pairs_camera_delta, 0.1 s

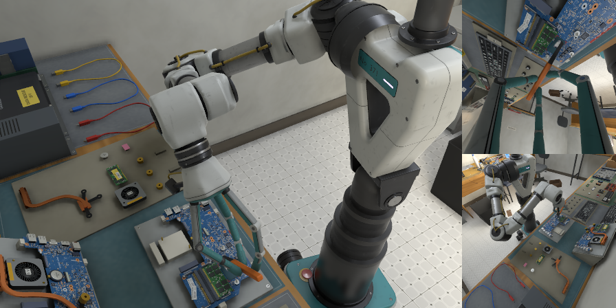R 20 197 667, 37 91 17, 84 -41 37, 25, tips 0 -9 199, 22 11 200, -21 12 200. Base. Camera 694, 0 -74 -68

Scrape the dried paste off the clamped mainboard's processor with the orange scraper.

position x=+0 y=+9 z=+5 rotation rx=+0.5 ry=+0.8 rz=+1.3 grip=-14 thumb thumb_x=+0 thumb_y=+9 thumb_z=-3 index index_x=+0 index_y=-8 index_z=-1 middle middle_x=+0 middle_y=-7 middle_z=-1 | base forward=+0 left=+0 turn_left=+0.0
